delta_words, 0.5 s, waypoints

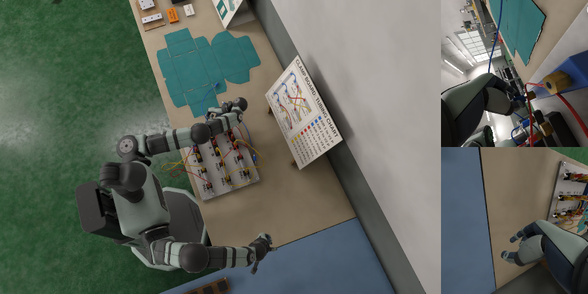R 158 1467 89, 73 67 -14, -43 60 67, 13, tips 13 22 105, 13 58 106, 5 36 62, -8 34 56. L -121 1533 684, -50 63 -60, 77 1 -63, 1, tips 12 -30 104, 13 -50 106, 6 -38 53, -8 -36 47. Base. Camera 2408, -4 94 34, 100 4 0

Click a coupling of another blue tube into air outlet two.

R away 1 tipaway 1 open 1t500500500i499500500m500500499r500501500 L down 4 near 1 tipaway 0 close 1t507480492i505523490r500500500 B499500500
